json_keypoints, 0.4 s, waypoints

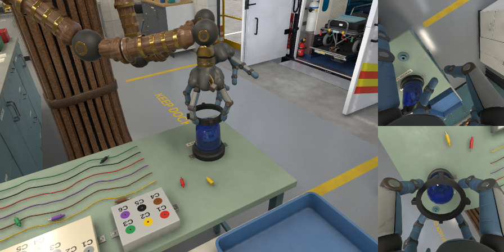R 665 247 185, -1 -1 -100, -96 -28 1, 120, tips 0 -69 179, 69 0 179, 0 70 179, -70 0 179. L 565 462 197, 36 17 -92, -14 98 12, 30, tips 0 24 179, 146 0 158, 0 -25 179, -146 0 157. Camera 1331 -292 667, -70 48 -53, 60 80 -7
{"right": {"points": [665.7, 248.5, 304.5, 731.6, 267.2, 183.6, 597.4, 227.5, 185.4], "thumb": [0.0, -69.4, 178.5], "index": [69.4, 0.0, 178.7], "middle": [0.0, 70.1, 178.6], "ring": [-70.2, -0.4, 178.7]}, "left": {"points": [521.9, 442.2, 306.8, 562.0, 486.4, 199.8, 568.7, 437.6, 193.6], "thumb": [0.0, 24.3, 178.7], "index": [145.8, 0.0, 157.8], "middle": [-0.1, -24.9, 179.1], "ring": [-146.0, 0.0, 157.5]}}

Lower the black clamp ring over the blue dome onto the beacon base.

{"right": {"points": [665.4, 247.2, 238.2, 725.2, 265.0, 118.1, 605.0, 229.6, 118.3], "thumb": [0.0, -48.1, 174.6], "index": [38.4, 1.0, 172.7], "middle": [-0.2, 38.5, 171.8], "ring": [-38.3, -0.1, 171.9]}, "left": {"points": [521.5, 441.6, 307.1, 561.7, 485.6, 200.1, 568.4, 437.3, 194.0], "thumb": [0.0, 24.1, 178.6], "index": [145.7, 0.0, 157.9], "middle": [-0.1, -24.6, 178.7], "ring": [-145.9, 0.0, 157.6]}}
